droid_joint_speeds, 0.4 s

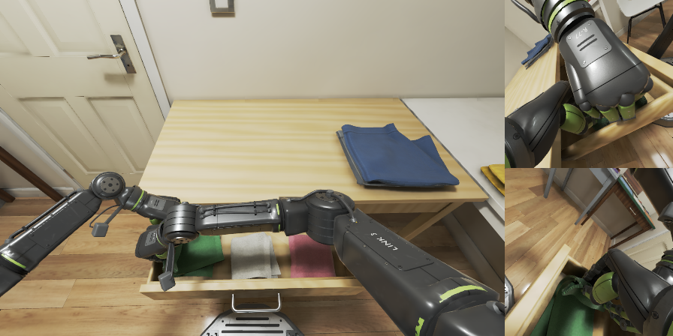R joints 57 -9 -93 85 50 -53 5, 290 246 758, 7 -1 -100, -2 100 -1, 2, tips 14 29 124, 21 47 124, 3 47 125, -12 47 121, -28 49 109. L joints 21 54 -34 100 96 -73 -68, 368 229 757, -7 -10 -99, -1 100 -9, 2, tips 16 -32 124, 22 -50 126, 2 -48 126, -13 -46 122, -27 -49 109. Torso joints 381. Base. Head 0 49. Camera 100 3 1347, 66 0 -75, 0 -100 0

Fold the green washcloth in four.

[0.15, 0.13, 0.12, 0.33, 0.09, -0.23, 0.10, 1.00, 0.000, 0.000, 0.000, 0.000, 0.000, 0.000, 0.000, 0.000, 0.000, 0.000, 0.000, 0.000, 0.000, 0.000, 0.000, 0.15, 0.01, 0.02, 0.23, 0.01, -0.09, 0.32, 1.00, 0.000, 0.000, 0.000, 0.000, 0.000, 0.000, 0.000, 0.000, 0.000, 0.000, 0.000, 0.000, 0.000, 0.000, 0.000, 0.000, 0.000, 0.000, 0.000, 0.00, 0.00]
